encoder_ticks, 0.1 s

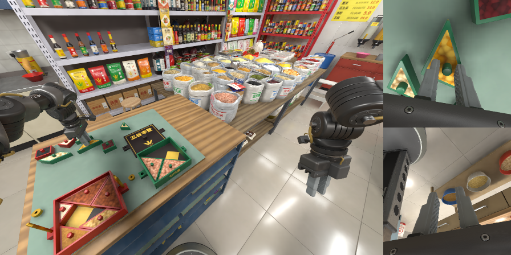R joints 133 51 -132 135 -80 35 151, 301 -378 170, -40 -8 -91, 18 -98 0, 24. L joints 100 40 -132 42 -70 31 20, 604 568 56, 0 0 -100, -97 -25 0, 22. Torso joints 748. Base. Camera 134 0 571, 75 0 -66, 0 -100 0
3560,2631,550,3581,1141,2451,3767,24,3181,2498,549,2531,1253,2399,2276,22,748,0,0,2048

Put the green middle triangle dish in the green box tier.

3560,2631,550,3580,1141,2451,3767,24,3181,2497,549,2530,1253,2400,2276,0,748,0,0,2048
